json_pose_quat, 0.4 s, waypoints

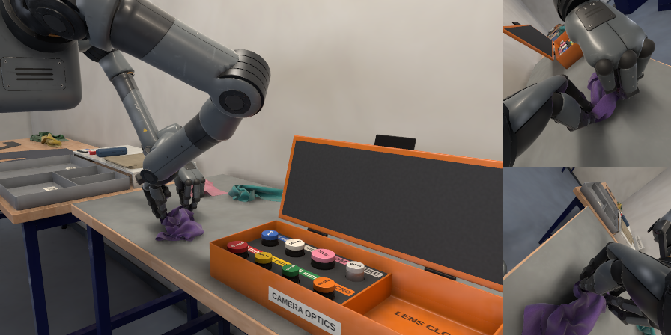R 375 51 43, 21 1 -98, 4 100 2, 0, tips 16 37 124, 24 52 125, 6 51 125, -14 43 56. L 462 49 41, -5 -4 -100, 6 100 -4, 0, tips 16 -33 124, 24 -48 124, 6 -47 124, -14 -43 56. Camera -159 -885 397, 67 71 -21, 73 -68 0
{"right": {"position": [0.375, 0.051, 0.043], "rotation": [0.105, 0.023, 0.994, 0.010], "gripper": 0.000, "thumb": [0.016, 0.037, 0.124], "index": [0.024, 0.052, 0.125], "middle": [0.006, 0.051, 0.125], "ring": [-0.014, 0.043, 0.056]}, "left": {"position": [0.462, 0.049, 0.041], "rotation": [0.023, -0.031, -0.999, 0.020], "gripper": 0.000, "thumb": [0.016, -0.033, 0.124], "index": [0.024, -0.048, 0.124], "middle": [0.006, -0.047, 0.124], "ring": [-0.014, -0.043, 0.056]}}

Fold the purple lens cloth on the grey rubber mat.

{"right": {"position": [0.379, 0.046, 0.065], "rotation": [0.079, 0.023, 0.997, 0.003], "thumb": [0.019, 0.058, 0.117], "index": [0.023, 0.039, 0.120], "middle": [0.006, 0.043, 0.121], "ring": [-0.013, 0.042, 0.057]}, "left": {"position": [0.469, 0.044, 0.064], "rotation": [0.043, -0.030, -0.999, 0.006], "thumb": [0.018, -0.055, 0.117], "index": [0.023, -0.040, 0.121], "middle": [0.006, -0.040, 0.121], "ring": [-0.013, -0.042, 0.056]}}
